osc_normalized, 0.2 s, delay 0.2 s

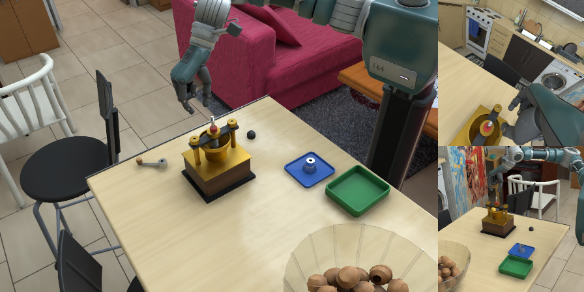R 585 -211 239, 1 21 -98, 100 -6 0, 14, tips 15 26 124, 15 68 125, 6 43 73, -10 40 66, -22 40 59. Camera 1013 424 796, -45 -59 -67, -76 65 -7

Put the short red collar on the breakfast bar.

[-0.022, 0.034, -0.044, 0.005, -0.004, -0.014, 0.69, -0.004, -0.053, 0.010, -0.004, 0.051, 0.010, 0.000, -0.001, 0.012, 0.001, 0.000, 0.015, 0.000, 0.000, 0.000]
